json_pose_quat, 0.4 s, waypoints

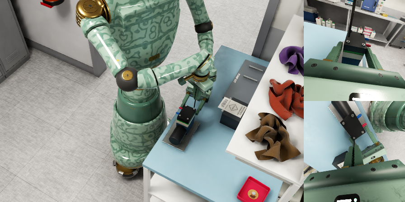R 434 22 206, 0 0 -100, -100 -8 0, 3. L 414 14 100, 45 -87 -19, -89 -46 -1, 63. Base. Camera 1084 -664 1296, -52 36 -77, 56 83 1
{"right": {"position": [0.434, 0.022, 0.206], "rotation": [0.002, -0.735, 0.678, 0.001], "gripper": 0.003}, "left": {"position": [0.414, 0.014, 0.100], "rotation": [0.328, 0.658, -0.402, 0.545], "gripper": 0.063}, "base": [0.000, 0.000, 0.000]}

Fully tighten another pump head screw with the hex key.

{"right": {"position": [0.431, 0.020, 0.207], "rotation": [0.005, -0.963, 0.271, 0.000], "gripper": 0.000}}
